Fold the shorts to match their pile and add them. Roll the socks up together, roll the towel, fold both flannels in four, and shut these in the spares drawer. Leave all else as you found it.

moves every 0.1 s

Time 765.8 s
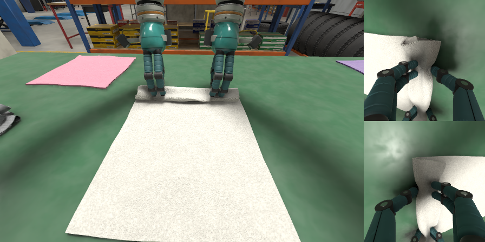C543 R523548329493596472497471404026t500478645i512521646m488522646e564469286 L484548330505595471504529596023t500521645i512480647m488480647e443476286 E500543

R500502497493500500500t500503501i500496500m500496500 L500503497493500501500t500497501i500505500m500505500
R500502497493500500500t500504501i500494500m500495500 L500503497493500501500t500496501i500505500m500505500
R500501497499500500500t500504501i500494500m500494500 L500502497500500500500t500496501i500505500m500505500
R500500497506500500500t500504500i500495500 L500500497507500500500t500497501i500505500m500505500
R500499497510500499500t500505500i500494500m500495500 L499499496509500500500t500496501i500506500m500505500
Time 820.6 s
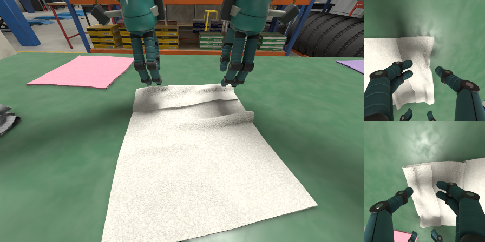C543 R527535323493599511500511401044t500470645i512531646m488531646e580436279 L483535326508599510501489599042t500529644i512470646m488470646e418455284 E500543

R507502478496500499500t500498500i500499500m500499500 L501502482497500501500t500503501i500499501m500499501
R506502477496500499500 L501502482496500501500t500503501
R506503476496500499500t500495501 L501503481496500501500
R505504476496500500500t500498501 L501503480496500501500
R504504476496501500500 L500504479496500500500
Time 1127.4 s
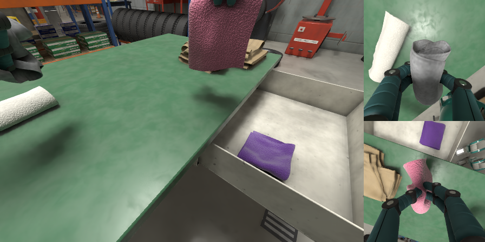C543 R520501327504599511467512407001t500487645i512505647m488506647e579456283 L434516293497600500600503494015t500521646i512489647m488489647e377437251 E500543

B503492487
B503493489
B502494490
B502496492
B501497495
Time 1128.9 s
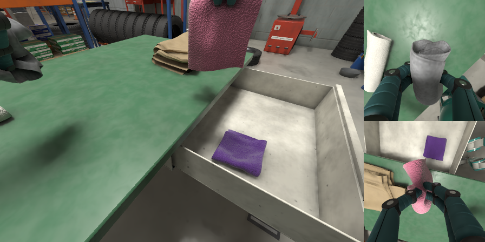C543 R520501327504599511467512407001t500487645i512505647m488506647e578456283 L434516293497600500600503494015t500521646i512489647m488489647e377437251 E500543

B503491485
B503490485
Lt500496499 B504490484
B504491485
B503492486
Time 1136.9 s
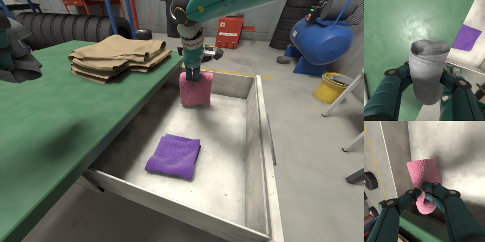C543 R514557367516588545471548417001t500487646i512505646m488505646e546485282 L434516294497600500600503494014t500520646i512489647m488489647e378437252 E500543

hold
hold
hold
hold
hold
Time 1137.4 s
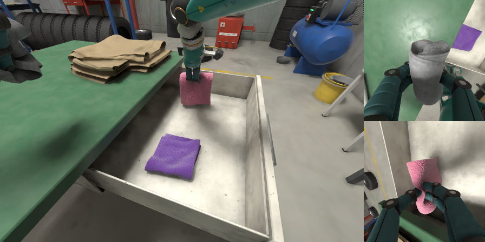C543 R514557367516588545471548417001t500487646i512505646m488505646e546485282 L434516293497600500600503494014t500520646i512489647m488489647e378437252 E500543

hold
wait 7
R499504499
R499508497
R498510495
R498509494
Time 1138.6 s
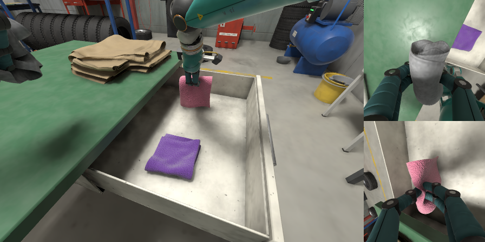C543 R514560365516588545471548417001t500487646i512505646m488505646e546486281 L434516293497600500600503494014t500520646i512489647m488489647e378437252 E500543

R498508493
R498507492
R497507491
R496507490
R496507489
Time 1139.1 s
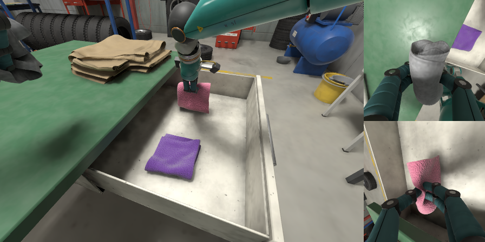C543 R512564360516588545471548417001t500487646i512505646m488505646e548488281 L434516293497600500600503494014t500520646i512489647m488489647e378437252 E500543

R496507488
R496507488499500500500
R496507489
R496508489499500501500
R496510489498500501500
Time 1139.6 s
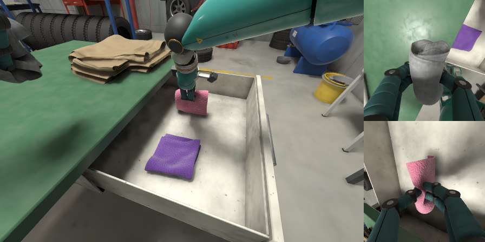C543 R510569354515589544471547417001t500487645i512505646m488505646e551490281 L434516293497600500600503494014t500520646i512489647m488489647e378437252 E500543

R497510489
R496510489498500501500
R497509490
R496510489498500501500
R496511489498500501500
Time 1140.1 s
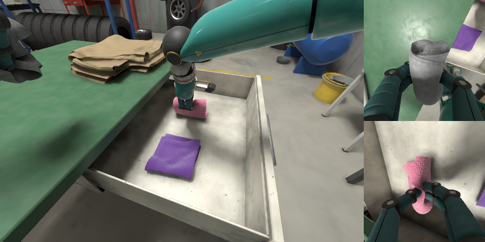C543 R508575348514590541470543415001t500487645i512505646m488505646e552493280 L434516293497600500600503494014t500520646i512489647m488489647e378437252 E500543

R496510490498500501500
R497509492497500501500
R497510492496501501500
R498510492496501501500
R497510492497500501500
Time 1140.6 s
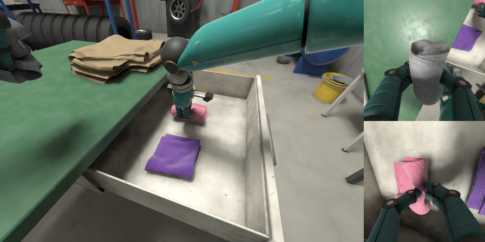C543 R506580343513593535469537413001t500487645i512505647m488505646e550496278 L434516293497600500600503494014t500520646i512489647m488489647e378437252 E500543

R497509492497500501500
R497509493497500501500
R498509494497500501500
R498509494497500501500
R498508494497500501500
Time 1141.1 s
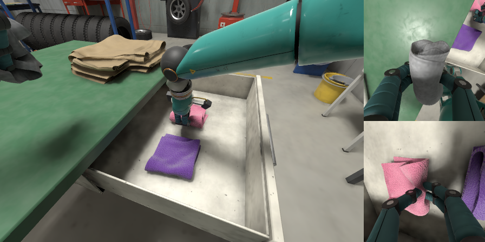C543 R504585339511595529469531410001t500487645i512505647m488506646e549499277 L434516293497600500600503494014t500520646i512489647m488489647e378437252 E500543

R498506495498500501500
R499504497499500501500
hold
hold
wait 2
R501500502499500500500
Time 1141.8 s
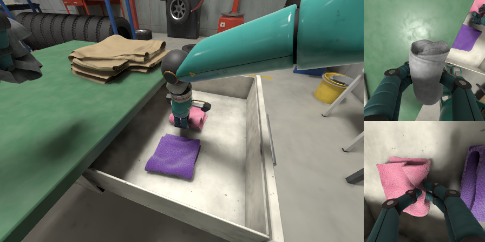C543 R504587338510595528468530410001t500487645i512505647m488506646e548500276 L434516293497600500600503494014t500520646i512489647m488489647e378437252 E500543

R502500503498500500500t500519490i500487493m500487493
R501500503496500501500t500505497i500502498m500501498
R500501502494500502500t500491500i500516500m500515500
R499501499493501503500t500487500i500518500m500517500
R499500498493501503500t500486501i500517500m500517500
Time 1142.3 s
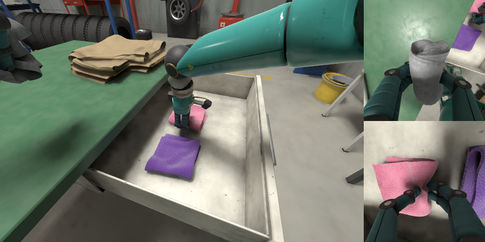C543 R504587339507598520467521408017t500482645i512516646m488516646e545500276 L434516293497600500600503494014t500520646i512489647m488489647e378437252 E500543

R500500498493500502500t500489500i500510500m500510500
R499501497494499502500t500493500i500503500m500503500
R498501496495500502500
R499500496495500501500
R499500496496500501500i500499500
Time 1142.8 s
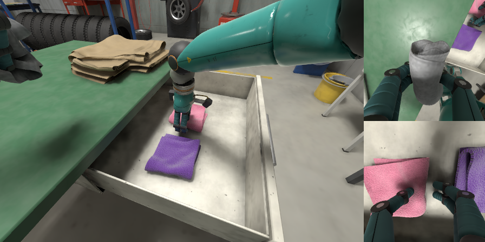C543 R504587337503600508467509406037t500470645i512525647m488524646e540499275 L434516294497600500600503494014t500520646i512489647m488489647e378437252 E500543

R498500495496500502500t500501500
R499501495496500502500t500503500
R499500495496500501500t500504501
R498500495496500501500t500504501
R498500496t500504500
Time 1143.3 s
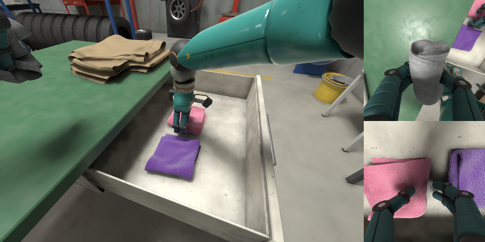C543 R503587334500600501467501406035t500473646i512524647m488524646e537499274 L434516294497600500600503494014t500520646i512489647m488489647e378437252 E500543

R500500498499500500500t500503500
R501500499499500500500t500503500
hold
hold
hold
hold
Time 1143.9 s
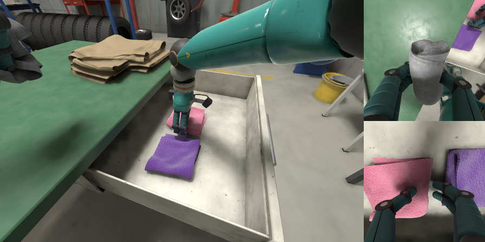C543 R502587333500600500467500406031t500476646i512524647m488524646e538499274 L434516293497600500600503494014t500520646i512489647m488489647e378437252 E500543

R500491500t500495499i500504500m500504500
R500481500t500485499i500513500m500513500 L501500500
R501475501t500477499i500518500m500518500
R500474500t500483500 L502500499
R500472500t500492500 L502500499
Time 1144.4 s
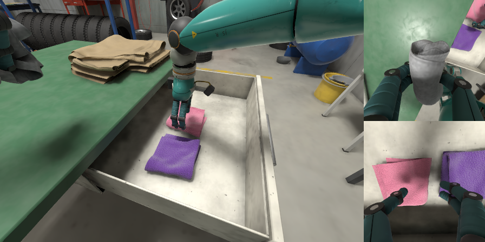C543 R502575333500600500467500406067t500456645i512540647m488540646e547495278 L435516293497600500600503494014t500520646i512489647m488489647e378437252 E500543

R501471499i500504500m500504500 L503500499
R502469499 L504500499
R503467500 L504500499
R504466499 L504500499
R505466499 L505500499
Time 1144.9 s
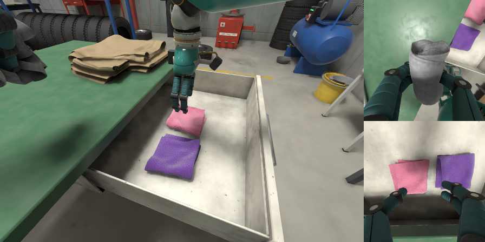C543 R504557333500600501467500406070t500456645i512542647m488542646e556487282 L437516293497600500600503494014t500520646i512489647m488489647e379437253 E500543

R506468499 L506500499
R507469498 L507500498
R510472497500499500500 L509500498
R515473497501498500500 L511500498
R521475496501498500500 L514501498
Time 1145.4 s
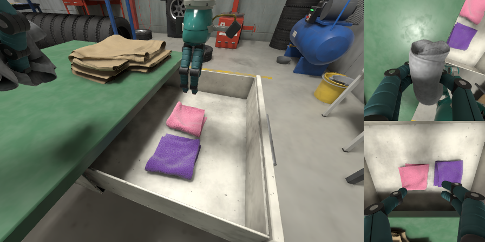C543 R510541331500600502469502405070t500456645i512542647m488543646e566478284 L442516292497600500600503494014t500520646i512489647m488489647e381437256 E500543

R527475494501498500500 L517502498
R531477493501498501500 L520504499
R535478493501497501500 L522504499
R538480492501497500500 L524505498
R537481491501497500500 L525505498e519499516
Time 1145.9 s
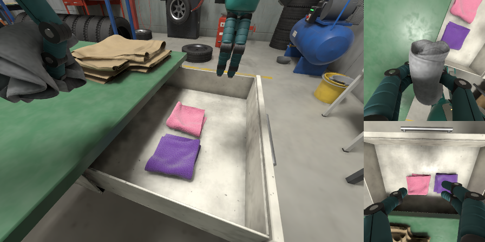C543 R529528327499600505473505404070t500456645i512543647m488543646e586472280 L454518291497600500600503494014t500520646i512489647m488489647e388438264 E500543

R536484491500497501500 L526505498500501499500e520499516
R535486491500497501500 L527505498500503499500
R535489490500497500500 L529508498500505499500
R536487491500496500500 L532508499500507499500
R536489489499496500500 L535510499500508499500
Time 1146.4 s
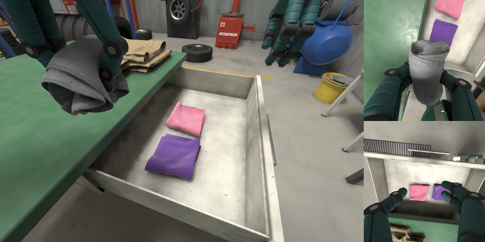C543 R549521321498600506480505402070t500456645i512543647m488543646e605467271 L471522290498600500599502485014t500520646i512489647m488489647e401440273 E500543

R536490488500496501500 L538511498500508499500
R535490488500496501500 L539512498500508499500e535507518
R534493488500496500500 L538514498500508499500e535508515
R531494489500496500500 L536515498500508499500
R527494490500496501500 L533514498501508499500
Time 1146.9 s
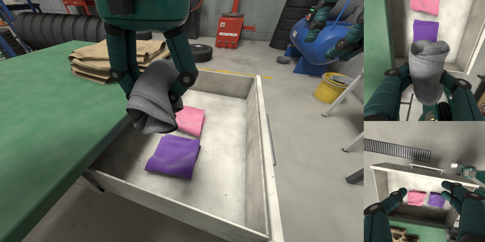C543 R567516314496600506488506401070t500456645i512543647m488543646e619463258 L491530289499600500595501470014t500520646i512489647m488489647e420445283 E500543

R523497491499497501500 L530516497500505499500
R520497492 L528515497500503499500
R518498493 L526517497
R517499493 L524519497
R515499493 L523519497
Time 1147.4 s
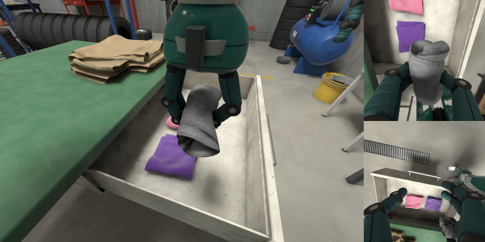C543 R577515310495600505490505401070t500456645i512543647m488543646e625460249 L506540287500600500594500466014t500520646i512489647m488489647e435453286 E500543

R513498494 L522519497
R511499495 L519520496
R510500495 L518520497
R509499495 L517519498
R507499496 L515517497
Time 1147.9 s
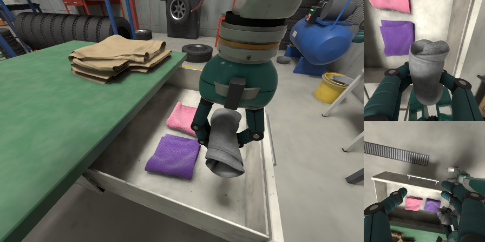C543 R583514307495600506489505401070t500456645i512543647m488543646e629458244 L517550285500600500594500466014t500520646i512489647m488489647e447462286 E500543

R504500498 L508510498
L502503500
L500500500
hold
hold
hold
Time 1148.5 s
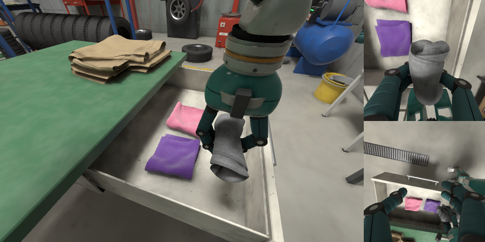C543 R584515307495600505489505401070t500456645i512543647m488543646e629458243 L518552285500600500594500466014t500520646i512489647m488489647e450464286 E500543

L500507500
L500514500
L500518499
L501519500
L501521500e506510499
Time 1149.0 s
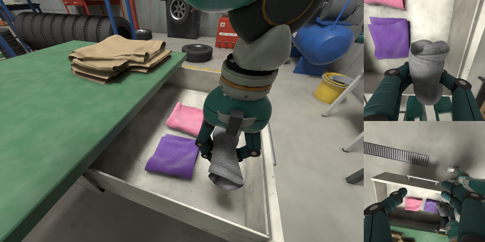C543 R584515307495600505489505401070t500456645i512543647m488543646e629458243 L518561285500600500594500467014t500520646i512489647m488489647e451469286 E500543

L500522499
L500523499
L501523500
L501524499
L500524499
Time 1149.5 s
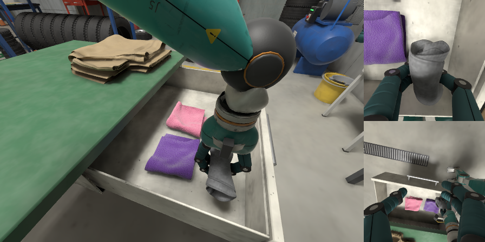C543 R584514307495600505489505401070t500456645i512543647m488543646e629457243 L518574285500600500594500467014t500520646i512489647m488489647e454476284 E500543

L500523499
L501522500
L501521500
L500520499
L500518499
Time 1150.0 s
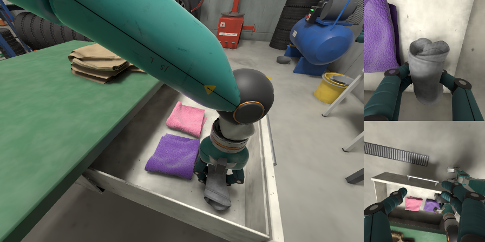C543 R584514307495600505489505401070t500456645i512543647m488543646e629457243 L519585284500600500594500467014t500520646i512489647m488489647e456485282 E500543

L501515499
L500509500
L500503500
hold
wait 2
Lt500502500i500497500m500497500
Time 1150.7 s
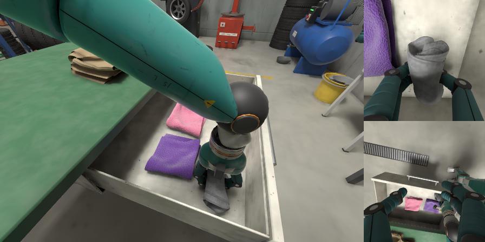C543 R584514307495600505489505401070t500456645i512543647m488543646e629457243 L519589284500600500594500466014t500520646i512489647m488489647e457488281 E500543

L500501500t500514501i500481502m500481502
Lt500525500i500467500m500469500
Lt500526499i500471500m500474500
Li500477498m500477498
hold
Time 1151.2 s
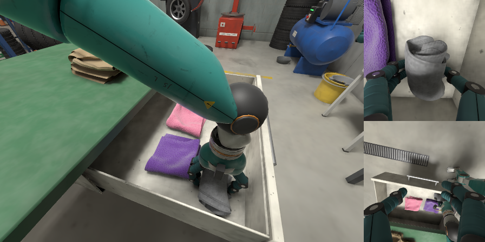C543 R584514307495600505489505401070t500456645i512543647m488543646e629457243 L519589284500600500594500466074t500548645i512456647m488457647e457488280 E500543

Lt500503500
hold
Lm500499500
hold
hold
L499501500
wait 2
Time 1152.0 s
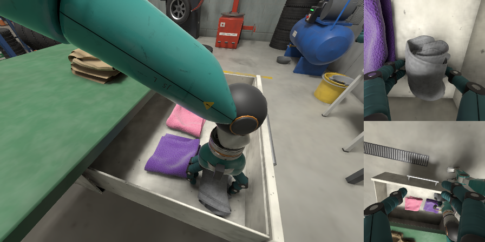C543 R584514307495600505489505401070t500456645i512543647m488543646e629457243 L519589284500600500594500466080t500550646i512452647m488452647e457488280 E500543

L500501500
hold
L499501500
hold
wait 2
L500500501
